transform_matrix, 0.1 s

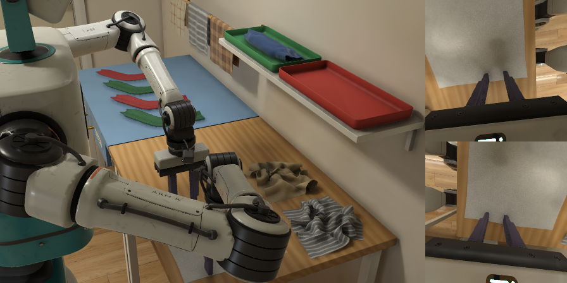R 383 -102 794, 0 4 -100, 100 3 0, 39. L 376 120 794, 0 -4 -100, -100 -3 0, 39. Base. Camera 86 -823 1554, 31 81 -50, 93 -36 0
right matrix: -0.030 1.000 0.001 0.383 0.999 0.030 0.043 -0.102 0.043 0.002 -0.999 0.794; gripper: 0.039
left matrix: 0.032 -0.999 0.003 0.376 -0.999 -0.032 -0.044 0.120 0.044 -0.002 -0.999 0.794; gripper: 0.039
base: 0.000 0.000 0.000

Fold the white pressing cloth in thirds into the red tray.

right matrix: -0.030 1.000 0.001 0.385 0.999 0.030 0.043 -0.102 0.043 0.002 -0.999 0.792; gripper: 0.033
left matrix: 0.032 -0.999 0.002 0.378 -0.998 -0.032 -0.045 0.120 0.045 0.000 -0.999 0.791; gripper: 0.031
